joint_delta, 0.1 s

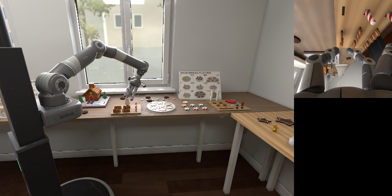R joints -20 59 -39 69 8 114 74, 635 69 116, -40 31 -86, -68 -73 6, 22, tips 0 -24 175, 30 124 158, 0 21 178, -30 124 157. Torso joints 765. Base. Camera -187 -871 505, 71 62 -32, 66 -76 -1

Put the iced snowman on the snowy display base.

R499508497501510492499501t500500500i500501499m500500500r500500500 B500500500
